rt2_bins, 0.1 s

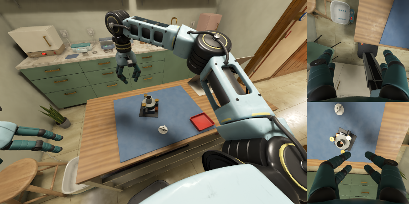R 562 -141 295, 0 0 -100, 8 100 0, 31, tips 19 -23 131, 19 23 131, -19 23 131, -19 -23 131. L 352 214 295, 0 0 -100, 0 -100 0, 112, tips 19 66 131, 19 -66 131, -19 -66 131, -19 66 131. Base. Head -28 47. Camera 124 -37 585, 60 -33 -73, -47 -88 0

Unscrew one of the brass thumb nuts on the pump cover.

0 133 116 123 128 128 103 186 128 128 128 128 128 128 128 128 128 128 128 128 128 128 128 128 128 128 0 128 128 128 128 128 128 128 128 128 128 128 128 128 128 128 128 128
